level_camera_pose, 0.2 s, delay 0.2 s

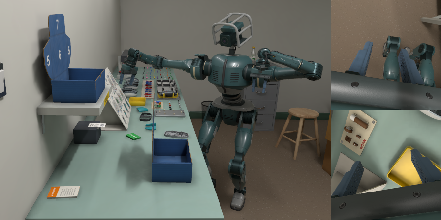R -256 491 2141, -26 96 -2, 67 20 71, 82. L 542 435 1784, -7 99 -12, -88 0 47, 45. Base. Camera 627, 1 30 95, 100 -2 0
R436623785474596498567520571082 L635609696493599488412500547045 B500500500

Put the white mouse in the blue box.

R412626793474596506593524528082
